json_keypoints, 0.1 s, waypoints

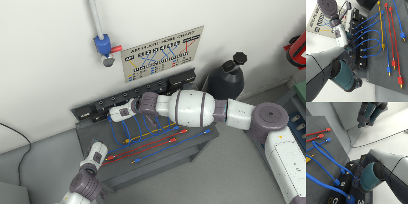R 822 121 917, 57 6 -82, -3 100 5, 1, tips 22 43 153, 24 72 155, 9 56 79. L 667 291 958, 49 34 -80, -62 78 -4, 6, tips 22 -39 153, 24 -77 154, 9 -54 93. Base. Camera 347 153 2059, 36 -17 -92, -37 -93 2
{"right": {"points": [753.9, 114.0, 1015.9, 822.1, 111.1, 916.7, 821.4, 131.7, 917.8], "thumb": [21.9, 42.7, 152.6], "index": [24.1, 71.7, 154.9], "middle": [9.2, 55.7, 78.7]}, "left": {"points": [608.6, 250.3, 1054.1, 658.9, 301.7, 957.1, 675.3, 281.1, 958.3], "thumb": [21.9, -38.9, 152.8], "index": [23.8, -77.2, 154.4], "middle": [8.7, -54.2, 92.8]}, "base": [0.0, 0.0, 0.000]}

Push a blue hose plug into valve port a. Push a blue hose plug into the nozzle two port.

{"right": {"points": [754.0, 112.1, 1016.0, 822.1, 109.3, 916.7, 821.5, 129.5, 917.8], "thumb": [24.9, 67.7, 143.1], "index": [29.1, 45.7, 143.4], "middle": [9.2, 55.6, 78.8]}, "left": {"points": [609.2, 250.2, 1053.8, 659.7, 301.8, 957.1, 676.1, 281.1, 958.2], "thumb": [21.7, -38.7, 152.8], "index": [23.5, -77.7, 154.4], "middle": [8.7, -54.2, 93.3]}, "base": [-0.1, -0.5, 0.000]}
